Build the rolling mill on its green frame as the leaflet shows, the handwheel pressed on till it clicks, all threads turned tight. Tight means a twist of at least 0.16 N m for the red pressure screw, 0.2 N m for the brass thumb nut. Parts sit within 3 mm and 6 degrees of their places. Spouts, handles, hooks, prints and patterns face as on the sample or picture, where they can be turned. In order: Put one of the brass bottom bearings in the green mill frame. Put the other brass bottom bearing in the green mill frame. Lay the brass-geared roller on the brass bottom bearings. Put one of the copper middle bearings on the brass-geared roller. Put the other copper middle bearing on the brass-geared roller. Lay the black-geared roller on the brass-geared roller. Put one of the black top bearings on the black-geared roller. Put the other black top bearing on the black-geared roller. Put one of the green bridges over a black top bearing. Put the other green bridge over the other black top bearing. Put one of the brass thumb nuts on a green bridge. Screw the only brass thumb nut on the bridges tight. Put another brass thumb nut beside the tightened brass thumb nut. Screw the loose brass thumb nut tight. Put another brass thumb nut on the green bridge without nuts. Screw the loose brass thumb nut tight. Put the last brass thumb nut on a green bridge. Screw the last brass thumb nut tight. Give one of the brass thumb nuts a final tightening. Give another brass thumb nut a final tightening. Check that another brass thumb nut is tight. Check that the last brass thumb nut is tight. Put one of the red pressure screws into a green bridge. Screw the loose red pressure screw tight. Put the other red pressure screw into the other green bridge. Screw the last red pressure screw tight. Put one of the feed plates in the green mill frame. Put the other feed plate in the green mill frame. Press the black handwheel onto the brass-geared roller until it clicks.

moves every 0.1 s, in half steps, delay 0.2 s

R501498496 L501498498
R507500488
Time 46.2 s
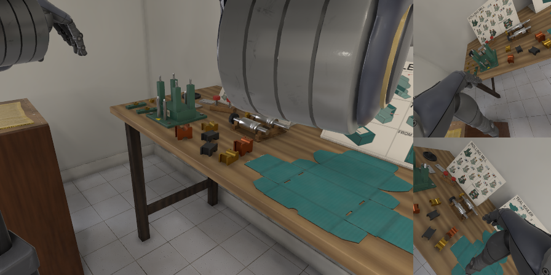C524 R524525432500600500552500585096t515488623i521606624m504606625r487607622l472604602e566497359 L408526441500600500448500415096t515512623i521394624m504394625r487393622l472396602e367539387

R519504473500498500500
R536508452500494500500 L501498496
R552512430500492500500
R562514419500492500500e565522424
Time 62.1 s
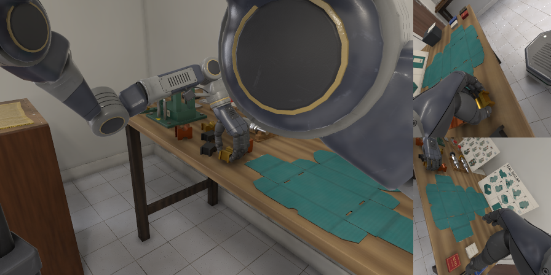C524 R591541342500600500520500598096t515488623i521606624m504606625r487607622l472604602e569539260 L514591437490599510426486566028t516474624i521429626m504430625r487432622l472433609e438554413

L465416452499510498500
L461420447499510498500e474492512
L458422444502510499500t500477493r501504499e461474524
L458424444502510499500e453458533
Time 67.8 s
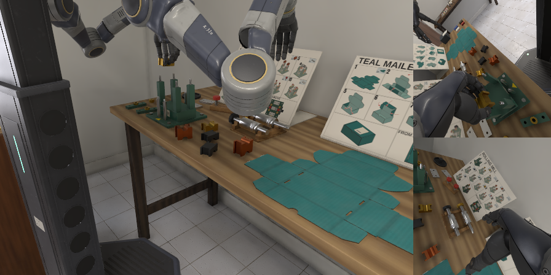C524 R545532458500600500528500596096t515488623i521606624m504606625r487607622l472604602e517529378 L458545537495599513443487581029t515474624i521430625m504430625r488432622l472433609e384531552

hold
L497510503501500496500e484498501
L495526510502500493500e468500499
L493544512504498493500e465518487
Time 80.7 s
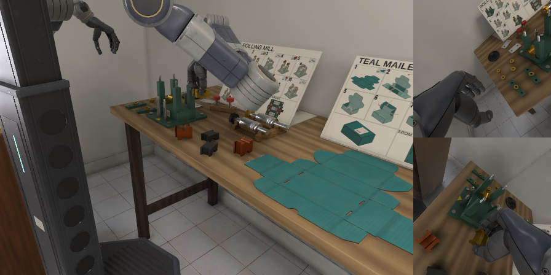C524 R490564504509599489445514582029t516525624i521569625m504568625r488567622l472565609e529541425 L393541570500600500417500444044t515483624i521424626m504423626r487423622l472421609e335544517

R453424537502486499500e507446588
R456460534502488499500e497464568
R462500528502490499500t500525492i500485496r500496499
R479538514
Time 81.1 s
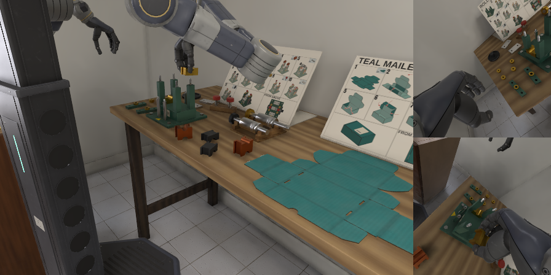C524 R479546515511599491436514575029t516525624i521569625m504568625r488567622l472565609e532527448 L393541570500600500417500444044t515483624i521424626m504423626r487423622l472421609e335544517

R495558504
R503556497
R503542495
R499522498
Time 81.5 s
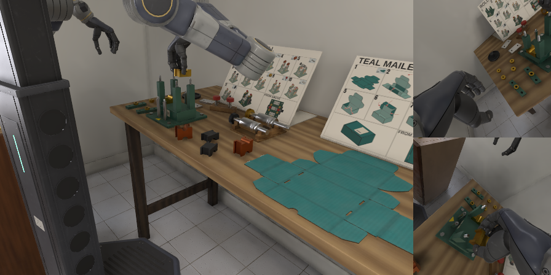C524 R475555518512599492434514573029t515525624i521569625m504568625r488567622l472565609e530533447 L393541570500600500417500444044t515483624i521424626m504423626r487423622l472421609e335544517

R499506498
hold
hold
hold
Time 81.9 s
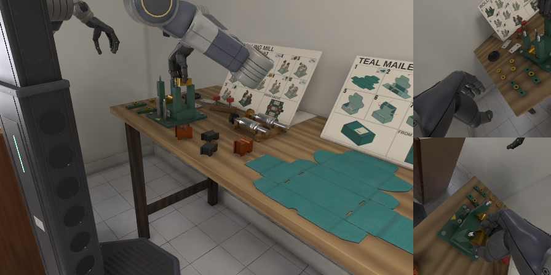C524 R475560518512599492434514573029t515525624i521569625m504568625r488567622l472565609e529535446 L393541570500600500417500444044t515483624i521424626m504423626r487423622l472421609e335544517

hold
hold
R501498498
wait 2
R501496496
hold
R499498498501498498500
R499500498505496496500t499525492m501493497
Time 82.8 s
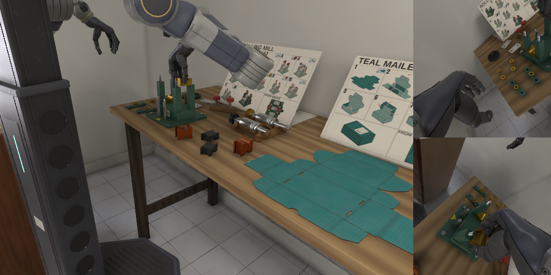C524 R475560518512599492434514573029t515525624i521569625m504568625r488567622l472565609e529535446 L393541570500600500417500444044t515483624i521424626m504423626r487423622l472421609e335544517

R499500496509496495500
R498500494509498495500
R499502496505498496500
R499506498
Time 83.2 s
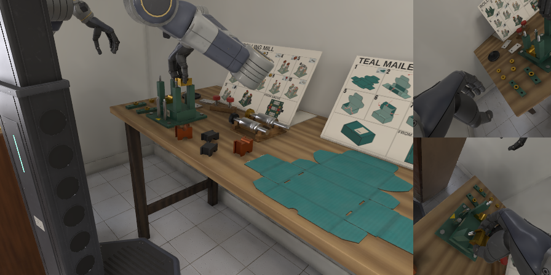C524 R475560518515599497432512573029t515525624i521569625m504569625r488567622l472565609e529536445 L393541570500600500417500444044t515483624i521424626m504423626r487423622l472421609e335544517

R501510498502500499500
R501512498
R499508496
hold
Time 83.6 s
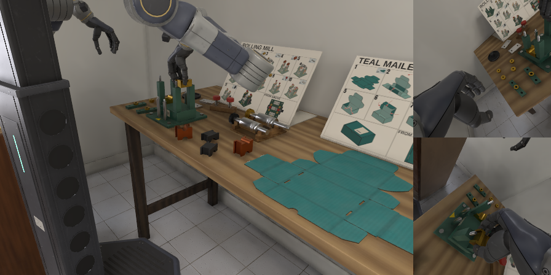C524 R475562518516599499432512572029t515525624i521569625m504569625r488567622l472565609e528537443 L393541570500600500417500444044t515483624i521424626m504423626r487423622l472421609e335544517

hold
R501498498
hold
R501498498502502499500
R501500498504504501500
R499510496504504501500e500508485
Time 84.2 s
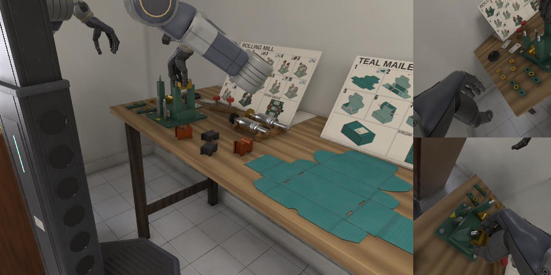C524 R475563518516599499432512572029t515525624i521569625m504569625r488567622l472565609e528538443 L393541570500600500417500444044t515483624i521424626m504423626r487423622l472421609e335544517

R499522498e498510486
R501534498e493516483
R499540498e492522479
R499544498e488522481
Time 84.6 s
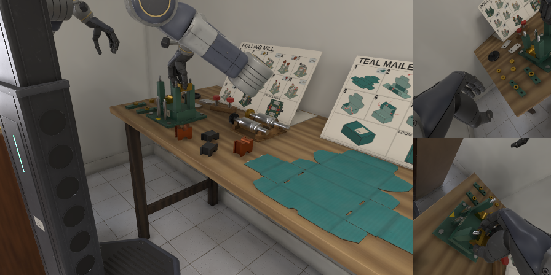C524 R475567518515599500434510574029t515525624i521569625m504569625r488567622l472565609e527540440 L393541570500600500417500444044t515483624i521424626m504423626r487423622l472421609e335544517

R499546498t501525492r500495498e488520481
R499540496e490518482
R501532496e492514486
R501520498e495508491
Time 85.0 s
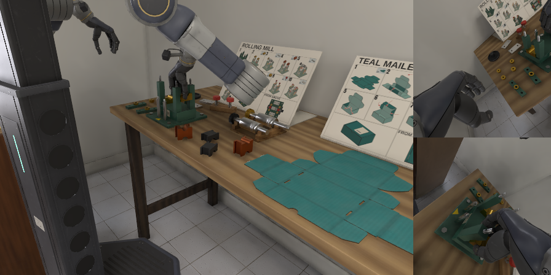C524 R475577518515599500434510574029t515525624i521569625m504569625r487567622l472565609e524545436 L393541570500600500417500444044t515483624i521424626m504423626r487423622l472421609e335544517

R499508498e499504496
Re502500499
hold
L501498498
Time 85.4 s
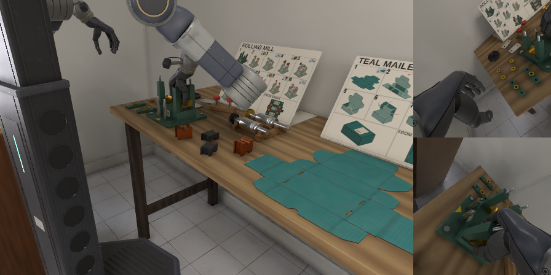C524 R475581518515599500434510574029t515525624i521569625m504568625r487567622l472565609e524546435 L393541570500600500417500444044t515483624i521424626m504423626r487423622l472421609e335544517

R501502498t500513497i499492498m500496499r500498499
Rt500499500i500499500m500499500r500499500
Rt500499500i500502500m500502500r500502500l500502500
Rt500498500i500503500m500503500r500503500l500503500
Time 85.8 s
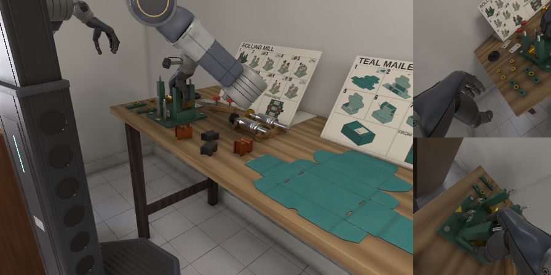C524 R475581518515599500434510574029t515525624i521569625m504569625r487567622l472565609e524545435 L393541570500600500417500444044t515483624i521424626m504423626r487423622l472421609e335544517

Rt500498500i500504500m500505500r500504500l500505500
Rt500494500i500506500m500506500r500508500l500511500
Ri500504500l500511500
Rt500497500
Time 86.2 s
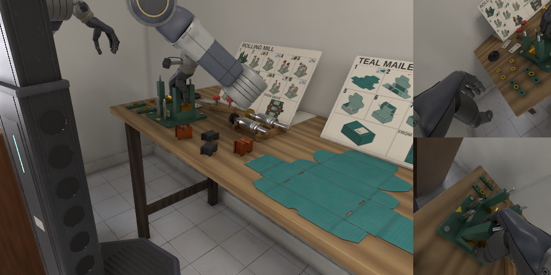C524 R475581518515599500434510574035t515522625i521572626m504572625r487570622l472568609e524545435 L393541570500600500417500444044t515483624i521424626m504423626r487423622l472421609e335544517

hold
hold
R501494496
R501480496
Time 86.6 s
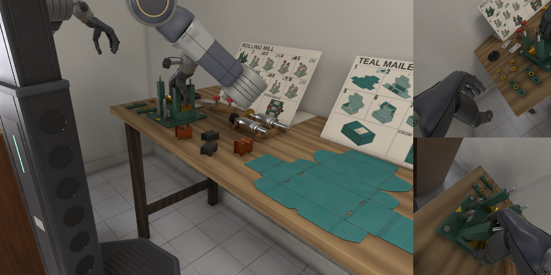C524 R475581518515599500434510574044t515517625i521576626m504576625r487577622l472579609e524545435 L393541570500600500417500444044t515483624i521424626m504423626r487423622l472421609e335544517

R499462498502500501500
R499446498
R499438498
R499436498
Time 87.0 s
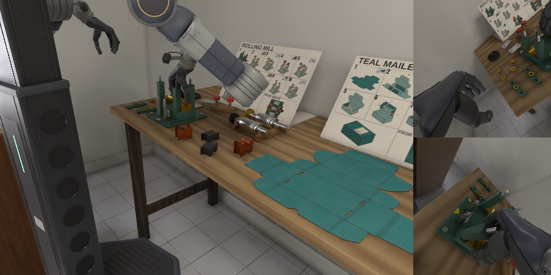C524 R475576518515599501434509574044t515517625i521576626m504576625r487577622l472579609e525544436 L393541570500600500417500444044t515483624i521424626m504423626r487423622l472421609e335544517

R499436498
R499436496e519462528
R499444496
R501456498
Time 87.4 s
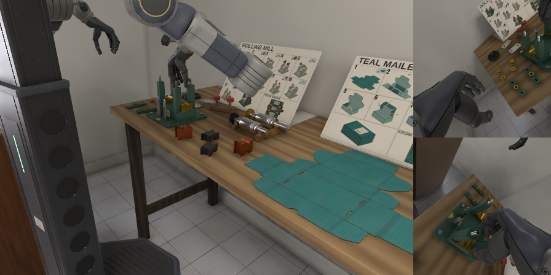C524 R475560518515599501434509574044t515517625i521576626m504576625r487577622l472579609e529536443 L393541570500600500417500444044t515483624i521424626m504423626r487423622l472421609e335544517

R501472498
R501486498
hold
R499500498
